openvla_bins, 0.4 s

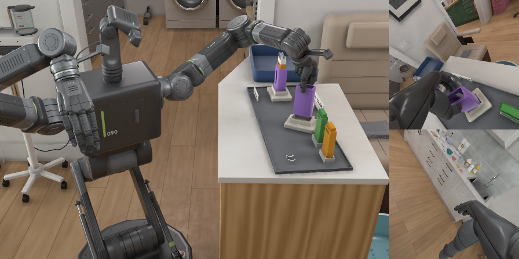R -257 11 1061, 2 85 52, 44 46 -77, 96, tips 15 -12 123, 21 106 124, 4 106 125, -13 107 122, -28 104 102. L 394 -151 1551, 3 85 52, -55 45 -70, 30, tips 15 -24 124, 23 -69 125, 6 -69 125, -10 -42 56, -22 -42 51. Base. Camera 862, -3 -85 -52

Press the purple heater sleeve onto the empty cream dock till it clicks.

128 128 128 128 128 128 255 128 128 128 128 128 128 128 128 128 128 128 128 128 128 128 128 130 133 129 117 121 41 128 128 128 128 128 128 128 128 128 128 128 128 128 128 128 128 128 128
